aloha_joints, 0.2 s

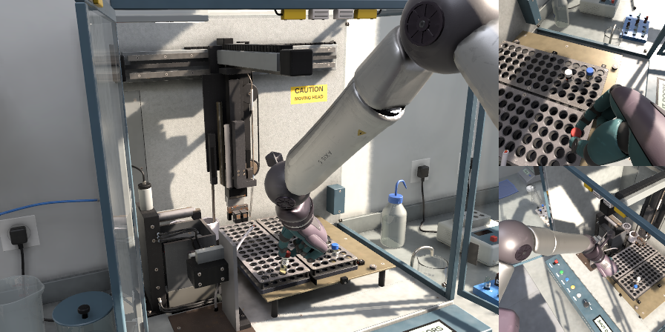R joints -56 49 1 84 127 -38 -26, 479 477 73, 20 52 -83, 71 -66 -24, 3, tips 15 35 124, 16 60 125, 7 45 63, -10 42 56, -22 42 51. Torso joints 811. Camera -308 236 496, 89 36 -28, 37 -93 -3
[-0.982, 0.849, 0.010, 1.466, 2.214, -0.656, -0.449, 0.03, 0.015, 0.035, 0.124, 0.016, 0.060, 0.125, 0.007, 0.045, 0.063, -0.010, 0.042, 0.056, -0.022, 0.042, 0.051, 0.811]

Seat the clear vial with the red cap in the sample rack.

[-0.994, 0.853, -0.016, 1.472, 2.208, -0.633, -0.434, 0.00, 0.016, 0.042, 0.122, 0.017, 0.052, 0.123, 0.007, 0.045, 0.063, -0.011, 0.042, 0.056, -0.022, 0.042, 0.051, 0.811]
